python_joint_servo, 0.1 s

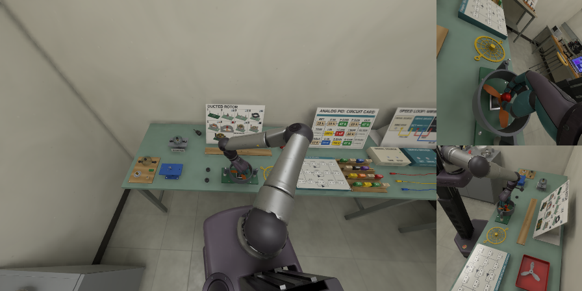R joints 40 82 57 100 98 -92 7, 424 -74 83, 1 0 -100, -66 -75 -1, 16, tips 16 31 124, 23 64 125, 5 61 124, -10 43 56, -22 42 51. Torso joints 842. Base. Head -10 52. Camera 16 141 900, 61 -11 -79, -17 -99 0
arm.servo_j([0.697, 1.427, 0.992, 1.747, 1.705, -1.612, 0.117])
arm.gripper.move(0.016)
arm.move_thumb(0.016, 0.031, 0.124)
arm.move_index(0.023, 0.064, 0.125)
arm.move_middle(0.005, 0.061, 0.124)
arm.move_ring(-0.010, 0.043, 0.056)
arm.move_little(-0.022, 0.042, 0.051)
torso.move(0.842)
base.move(0.000, 0.000, 0.000)
head.move(-0.173, 0.907)

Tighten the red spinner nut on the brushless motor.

arm.servo_j([0.794, 1.498, 1.059, 1.562, 2.004, -1.609, 0.524])
arm.gripper.move(0.001)
arm.move_thumb(0.021, 0.050, 0.118)
arm.move_index(0.022, 0.053, 0.122)
arm.move_middle(0.005, 0.055, 0.122)
arm.move_ring(-0.011, 0.043, 0.056)
base.move(0.000, 0.000, -0.001)
head.move(-0.171, 0.905)
